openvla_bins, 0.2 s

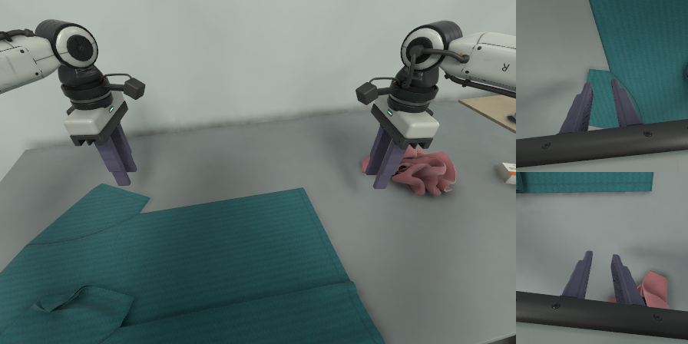R 255 9 543, 0 75 66, -6 -66 75, 33. L -286 3 550, 0 75 66, 6 66 -75, 32. Base. Head 0 41. Camera 635, 0 -75 -66

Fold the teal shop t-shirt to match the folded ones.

128 132 131 128 128 128 65 128 131 131 128 128 128 64 128 128 128 128 128
